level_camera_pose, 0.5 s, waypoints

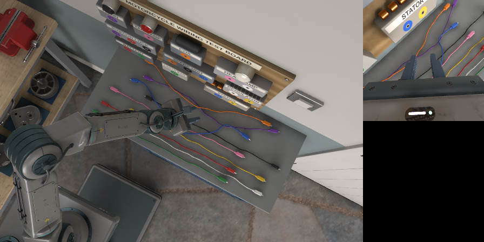R 46 1190 212, 62 75 23, 35 0 -94, 28. Base. Camera 1335, 0 99 16, 100 0 0
R512798303562575523535500406028 B500500500

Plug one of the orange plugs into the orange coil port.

R534821310572566519525500403028
